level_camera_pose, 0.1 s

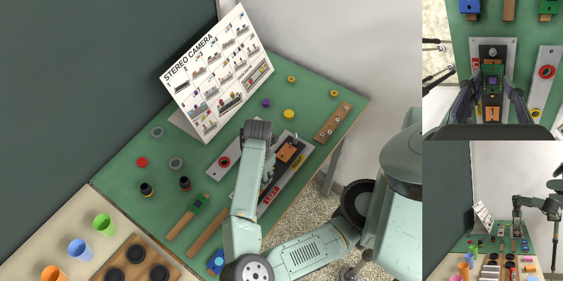R 22 1102 561, 0 100 0, -77 0 64, 43. Base. Camera 2007, -10 84 54, 99 11 0
R506776390500600500423500564043 B500500500

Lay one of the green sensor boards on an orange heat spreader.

R505776390500600500423500564035
